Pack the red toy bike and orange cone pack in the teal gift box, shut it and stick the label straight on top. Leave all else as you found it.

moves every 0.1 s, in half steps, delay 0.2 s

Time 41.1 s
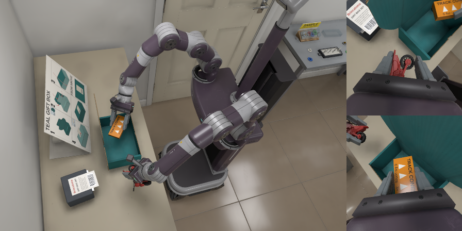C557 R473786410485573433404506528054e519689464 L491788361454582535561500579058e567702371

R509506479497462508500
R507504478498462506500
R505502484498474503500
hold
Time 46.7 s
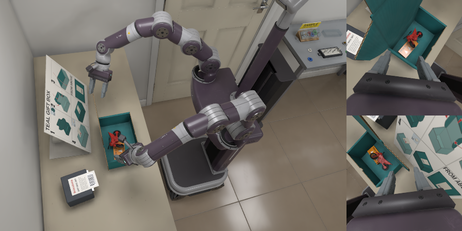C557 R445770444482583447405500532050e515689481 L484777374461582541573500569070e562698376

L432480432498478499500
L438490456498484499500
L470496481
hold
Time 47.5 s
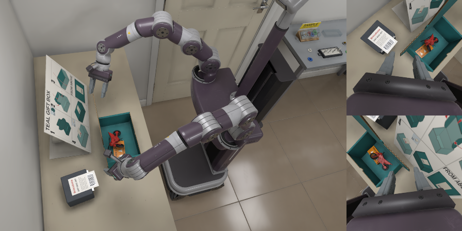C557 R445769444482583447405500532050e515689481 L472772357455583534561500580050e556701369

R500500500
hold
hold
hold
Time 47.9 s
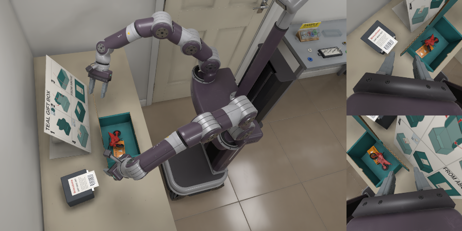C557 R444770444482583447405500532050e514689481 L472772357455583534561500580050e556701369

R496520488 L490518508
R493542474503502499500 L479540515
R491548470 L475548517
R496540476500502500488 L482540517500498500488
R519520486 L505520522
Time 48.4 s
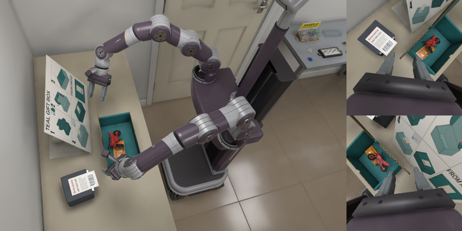C557 R443776440482583448406500533050e512692479 L469777359456583534561500579050e554704369

R539504494499500502480 L528504527501500503477
R547494501 L541494524
R544496502 L539498520
R526500500501500498477 L522500514501500498477
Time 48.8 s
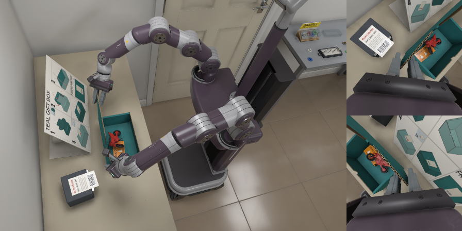C557 R447780438481583448406499533023e512693477 L471781363455583534560500580023e553705370

hold
R501500498498500499500
hold
R508494498498508499500 L507498504499490502500
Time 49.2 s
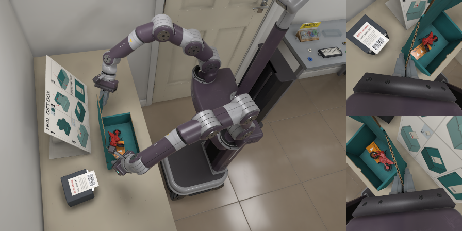C557 R451780438481583448406499533007e515690477 L474782366456583534560500580006e557702372

R513494494498524499500e504494498 L510498511499476502500e522492521
R518496490498536499500e520474487 L512496515499464502500
R519496489500538500500 L511496519500462500500
R519496489500538500500 L509498520500462500500
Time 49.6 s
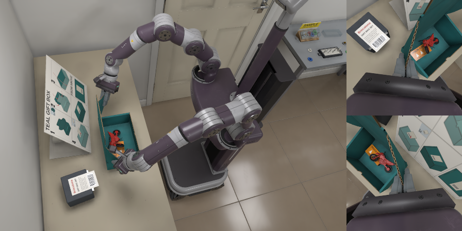C557 R452780438476583450410499543006e517688476 L475782367452583529551500586006e559701374

R516500489500538500500 L508500522502462501500
R516498486500540500500 L506498520502462501500
R516498486500540500500 L505498522502462501500
R515498484499538502500 L505498522502462501500
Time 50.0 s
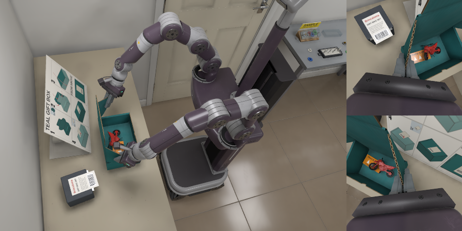C557 R455780436464583458423499564006e522683472 L477782370446583515528501596006e564696381

R514500483499538502500 L505498522502462501500
R512500484498536503500 L503498521502464504500
R511500486498532503500 L500500522502468504500
R512500489498528503500 L500498522501472506500
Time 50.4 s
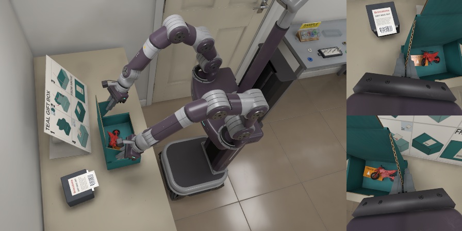C557 R458780432451582471448499585006e528681467 L478782374444582497496501600006e563690386

R514502490496524507500e516510494 L503502521499476509500e466474519
R516508494494520513500 L505508518499480513500
R520508491491520518500 L506506516497482519500
R523508491489520524500 L514508516495482526500
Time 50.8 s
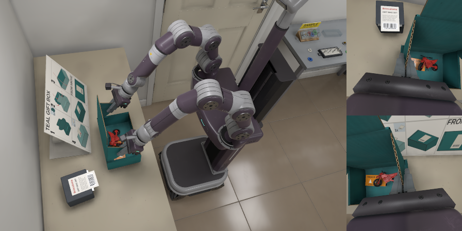C557 R460780431445581479463499593006e533684464 L478783377442580487478500598006e555681389

R524516496488520526500 L515514517496482528500
R519520503491516525500 L513518513496486528500
R515520503491508525500 L510518511494492527500
R513520501491504525500 L509518508494494527500
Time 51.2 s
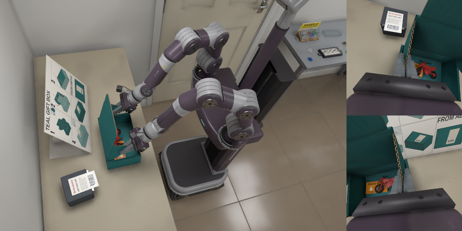C557 R463783429429569483478501597006e541691463 L480785380432569475465498594006e557686394

R516522501489506528500 L511520509492494531500
R518522502489506531500 L512520510493496533500
R513516501493502519500 L510514506495498523500
Re526536515 Le511522505
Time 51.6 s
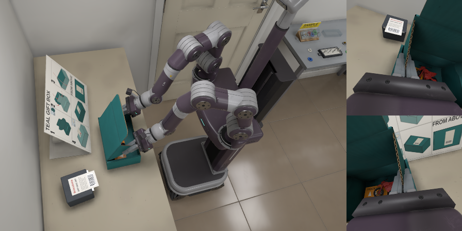C557 R466788429415550483483505598006e545700462 L482790381420550468460494591006e554694398

R503500499500500500500 L501498503
R504498500
hold
R502500501500498500520
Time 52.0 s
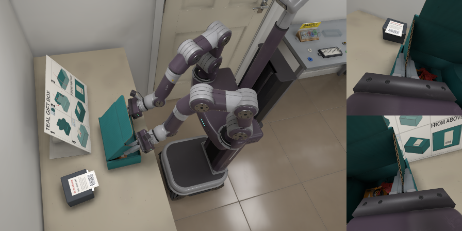C557 R467789429412544482484507598006e547705462 L483791382417544466459493591006e554700399

hold
hold
hold
R508496503504500498500
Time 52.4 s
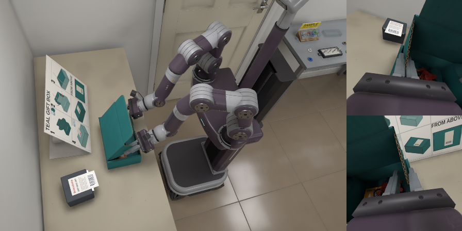C557 R467789429412544481483507598026e547706462 L483791382417544467460493591006e554700399

R534482506512496493500e531478515
R562466511518492490500
R574460514522490488500
R568456513523488486516
R544440509524482485500
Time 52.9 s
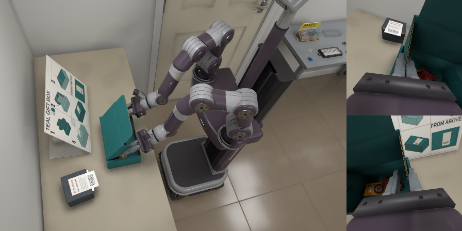C557 R474786431414549482480501598026e552701465 L483791382416544467460492591006e554700399

R522422507522476484527
R512412503520472484500
R507412497519470486504
R501416487516466489500
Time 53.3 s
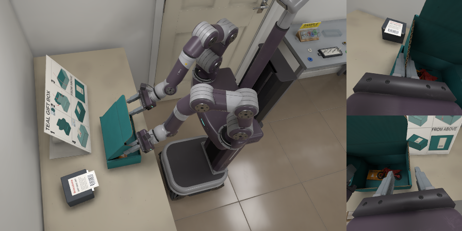C557 R484774433422560481467487594058e559685470 L483791382416544467460493591006e554700399

R496422473513464491500
R492430464510464495500
R490436460509462497500
R488442459508462498500
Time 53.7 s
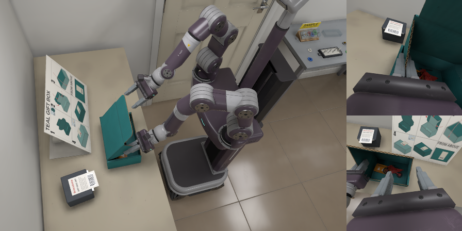C557 R485757431432568472446480582062e563671476 L483791382417544467460493591006e554700399

R487446458508462498500
R485452457507462500500
R482462458506464499500
R479472455506462499500
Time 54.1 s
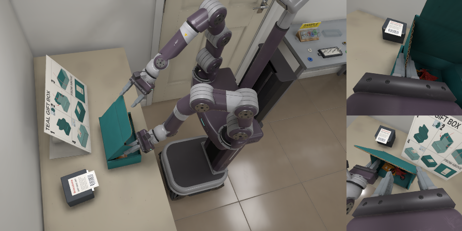C557 R482745422443572460426476562062e560662475 L483791382417544467460493591006e554700399

R475484453507462497500
R473494454506462499500
R473502454504462498500
R474506455503462499500
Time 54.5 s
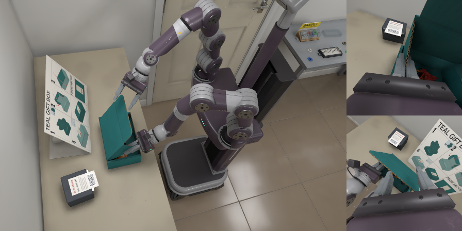C557 R479740414454574451413474542062e554663472 L483791382417544467460493591006e554700399

R478512460501462498500
R484524466501462498500
R495534475500464496500
R515540488500474496500
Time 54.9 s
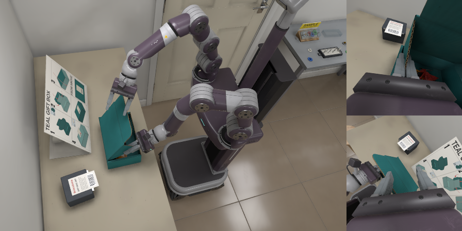C557 R472742404472578444404474512062e542669467 L483791382417544467460493591006e554700399

R532544502499484497500
R543548511
R541556514
R533566512
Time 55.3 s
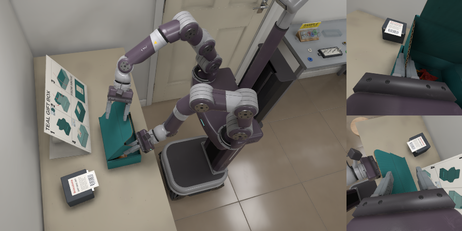C557 R474750401485579440403477493062e536674464 L483791382416544467460493591006e554700399

R523566508 L500496500501500498520
R516544505
hold
hold
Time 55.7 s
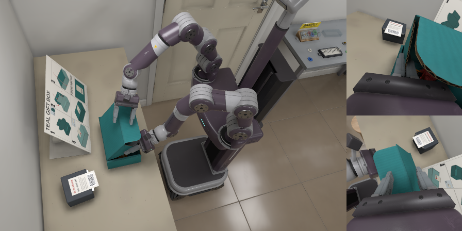C557 R479760402486579440403476493061e535675464 L483791382416542467460493591006e554701399

L511500502499498494500
L541504510493494488500e522490517
L570508514487492482500e539488525
Re502502501 L580510501486492484500e547492516
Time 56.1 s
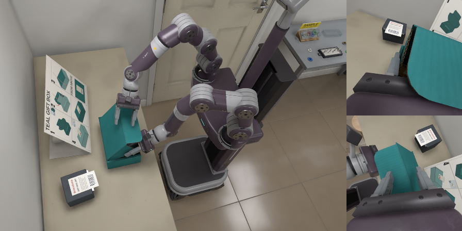C557 R481763403487579440403477492063e535676463 L484791382417544466460493591026e555700399

Re498498499 L571510486491494487500e544498502
Re498496499 L554514471495496492500e536506488
Re498496499 L536518466e525514480
L520522477
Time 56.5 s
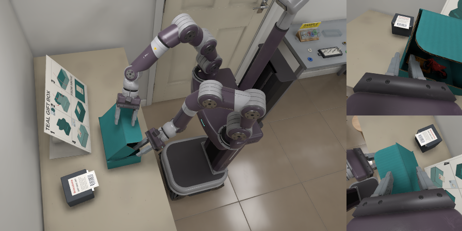C557 R481764403487579440403478492062e535676463 L498793382423549459455504589026e563698402

L507520493
L503514499
hold
hold
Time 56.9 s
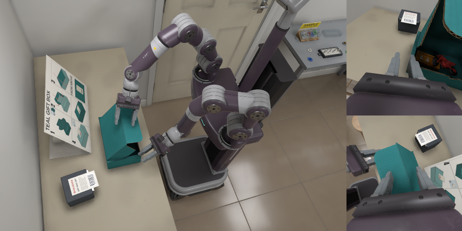C557 R481763403487579440403478492063e535675463 L502796378424550458455506589026e566701400

R498508499
R497528501 L500508500
R497550501499502502500 L500510500
R493558496
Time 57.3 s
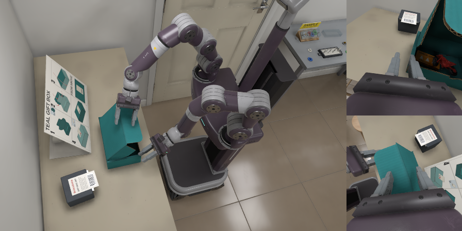C557 R481763403487579440403477492062e535676463 L503797378424549458455505589026e566701400

R489556491
R490552489501502503500
R498552492500502507500
R506546494496502517500
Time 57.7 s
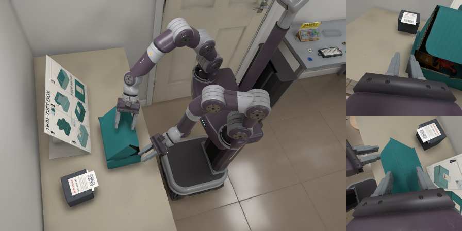C557 R480774403486579440403477492063e530681461 L502797378423549458455505589026e565702400

R512540500492502523500
R511536505494502525497
R508536505496502521508
R510534506497502515500
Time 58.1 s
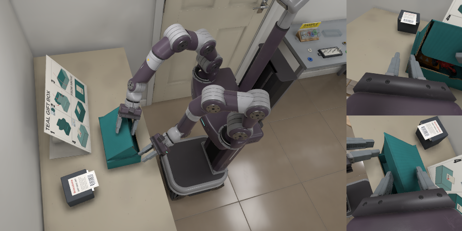C557 R482783402479575438405468494063e529686459 L502797378423549458455505589026e565702400

R510526506499500509500
hold
R502506504501502498500
Re508506505 Le494504498
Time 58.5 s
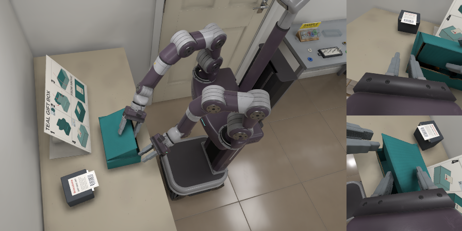C557 R483789402469570435411456495063e537696462 L503797378423549458455505589026e565702400

hold
hold
hold
R521504509506502483503
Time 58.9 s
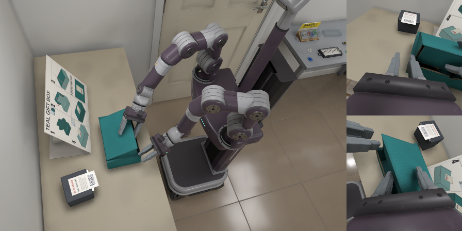C557 R484789403469569435411455495063e539697463 L502797378423549458455505589026e565702400

R541508514509502468500e489474495 L501508498502498497500
R540512512510500462500 L501498498512488500500
R530520509512500460500 L503486495522478502500
R520528506511500464500 L504476491527474506500
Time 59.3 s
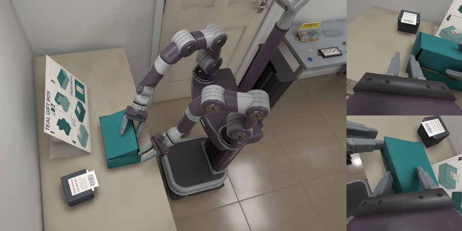C557 R487789404476574437407465494067e538694463 L502797378424549458454504589026e565702400

R516532505509500470500 L507478485527474506503
R514530504506500480500 L511484479527474506500
R509528504503500488500 L513490473527474506500
R506516502 L512494470528474508500e505482482
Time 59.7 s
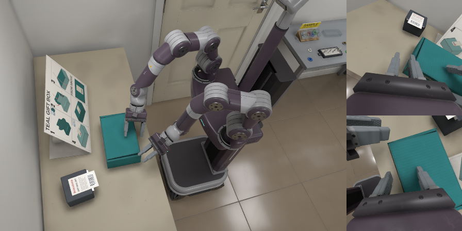C557 R491795405495582443401488492067e530693459 L503794376429555455440488579028e568697399

L512496467528474508503
R504516500 L510498466527474506500
L510498466527474506500
L511496469529474507500
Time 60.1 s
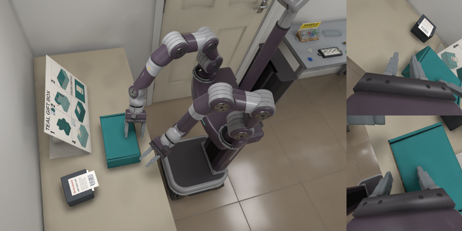C557 R492796405497582443401492492067e528694458 L505792370435560454428470563032e570693396

L507494471529472507504
L502492478527472506500
L496490483527474506500
L491488487527474506500
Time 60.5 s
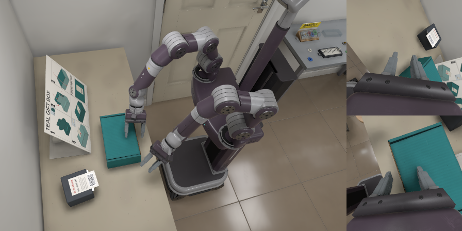C557 R492796405497583444401491492066e528695458 L508791363440567455420455540036e573691392

L487486491529474507500
L481484497527474506500
L478482500527474506500
L476482504529474507500
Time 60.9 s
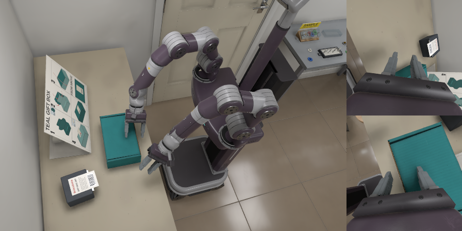C557 R492796405497583444401491492066e528695458 L506789361445573459417446514036e574688390

L473480504528474508500
L473480504528474508500
L475480505527476506500
L474480507527476506500
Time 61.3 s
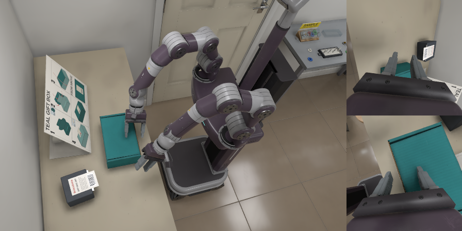C557 R492796405497583444401491492066e528694458 L501785361449578464420442487036e571684389

L475482505527476506500
L483488504518484505500
hold
hold
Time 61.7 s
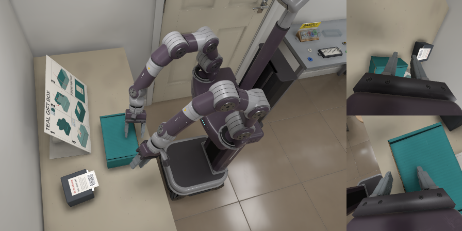C557 R492796405497583444401491492066e528694458 L497782362451582470426443465036e567679388

hold
R502476504 L457500494498504503506
R495442511502502494487 L412502489497506505513
R471432531498510496500 L393502489497508505500
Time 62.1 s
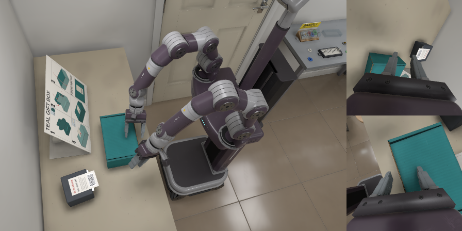C557 R492796405497583444401491492066e528694458 L495781362451583472429444458036e566679387

R456450557493518496486 L395500490496508507505
R444464576491522496500 L400504488495508508500
R441472581489524498488 L406516487495508508500
R439476580491524499500 L421542482495508508500
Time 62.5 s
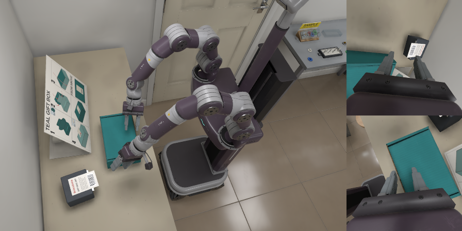C557 R487786412496582443400494499039e530687464 L475782360448581473429441462054e553684385

R438476579491524499486 L440560483496508507500
R436476580491522499500 L467544488498506506500
R438476582491524499487 L489514495
R439476584491524499500
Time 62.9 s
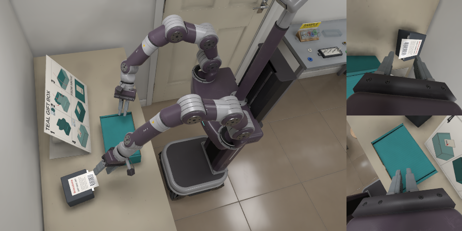C557 R476782426488578439401496514015e527686475 L460789357443578473429437468054e541697382

R442476579491524499500
R463486550
hold
R497498501
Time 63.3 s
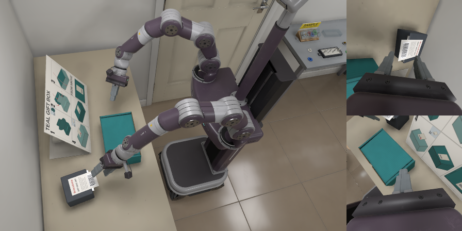C557 R461776445478574436405500532000e523687484 L458792356441577474430436469054e541700381

hold
R503498499
R503498499500502500500
L497508498500500500497
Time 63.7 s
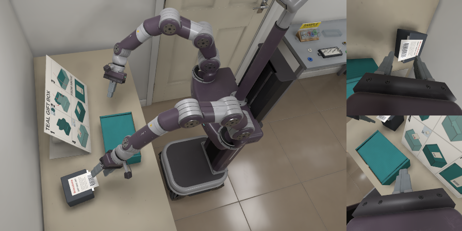C557 R459776447477573436406500534000e523688486 L457793356441577474430436469054e541700381

L485526493
L479536489
L475536487
L477530488499500502489
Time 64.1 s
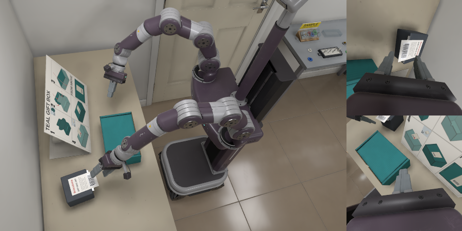C557 R459776447476573436406500535000e523688486 L456795355441577474430436469054e539702381

L477524488
L484510492499500502479
L495494497
L500484500499500502487
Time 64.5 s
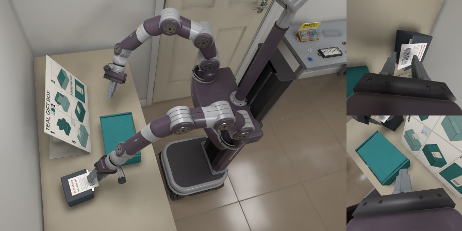C557 R459776447476573436406500535000e523687486 L451802353441577474430436469042e535709379

L503486499
L503498499
L503496499500500500493
hold
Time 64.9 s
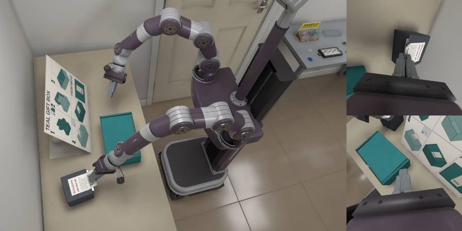C557 R459776447476573436406500535000e523688486 L450800352441576473430436469007e534708379

hold
hold
hold
hold
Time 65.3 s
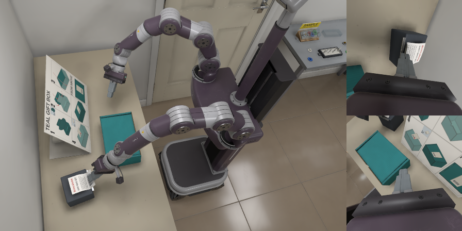C557 R459776447476573436406500535000e523688486 L449798352440575473431434470000e534708379

hold
hold
hold
L513512506
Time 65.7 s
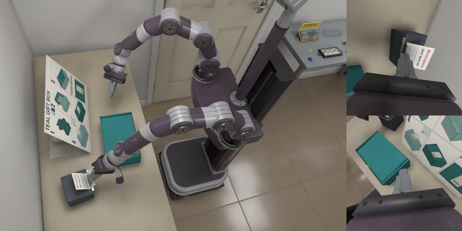C557 R459776447476573436406500535000e523688486 L449798352440575473431434470000e535708379

hold
hold
hold
hold
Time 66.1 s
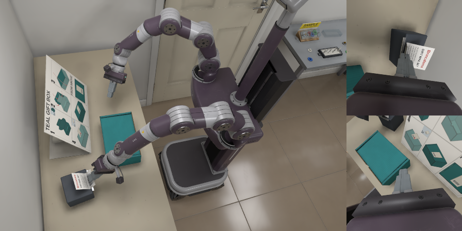C557 R459776447476573436406500535000e523688486 L449798352440575473431434469000e535708379

hold
L511514505503502495500
hold
hold
